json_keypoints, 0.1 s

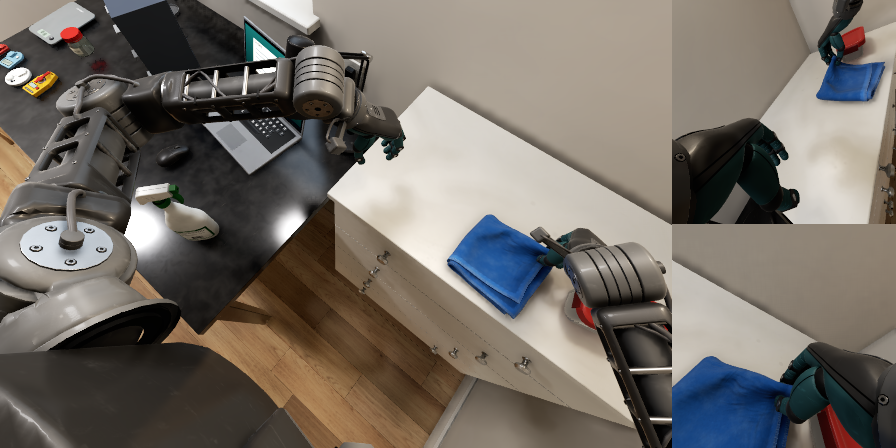R 597 -143 263, -1 0 -100, 99 -12 -1, 4, tips 17 41 122, 21 59 124, 4 61 124, -13 59 121. L 492 233 314, 1 0 -100, -88 47 -1, 44, tips 15 -18 124, 21 -76 125, 4 -77 125, -13 -76 122. Base. Head 47 69. Camera 198 41 807, 25 26 -93, 73 -69 0
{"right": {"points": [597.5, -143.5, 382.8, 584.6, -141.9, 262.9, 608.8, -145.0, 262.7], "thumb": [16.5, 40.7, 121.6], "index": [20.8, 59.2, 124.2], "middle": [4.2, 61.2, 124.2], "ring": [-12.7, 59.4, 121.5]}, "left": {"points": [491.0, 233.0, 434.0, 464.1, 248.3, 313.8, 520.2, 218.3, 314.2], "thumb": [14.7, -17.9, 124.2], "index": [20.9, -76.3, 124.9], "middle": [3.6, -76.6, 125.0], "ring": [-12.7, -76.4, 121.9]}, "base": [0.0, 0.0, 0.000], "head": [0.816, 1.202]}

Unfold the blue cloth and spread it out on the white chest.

{"right": {"points": [598.0, -139.0, 398.2, 587.2, -137.7, 278.3, 607.0, -140.2, 278.1], "thumb": [16.5, 44.9, 120.4], "index": [20.7, 54.3, 123.2], "middle": [4.2, 59.4, 124.1], "ring": [-12.7, 58.2, 121.5]}, "left": {"points": [491.0, 232.9, 434.0, 464.1, 248.2, 313.8, 520.3, 218.2, 314.3], "thumb": [14.9, -18.4, 124.2], "index": [20.9, -75.6, 124.9], "ring": [-12.6, -75.6, 121.9]}, "head": [0.814, 1.201]}
